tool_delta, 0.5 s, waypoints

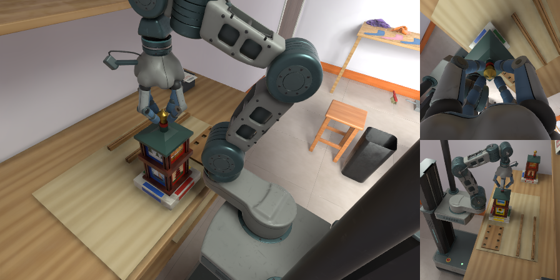R -94 349 464, 0 100 1, 55 0 84, 33, tips 0 -26 157, 26 0 157, 0 26 157, -26 0 157. Base. Camera 655, 5 68 73, 100 -8 0

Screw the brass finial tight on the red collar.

R500500500501500377501t500499500i501500500r500500500 B500500500
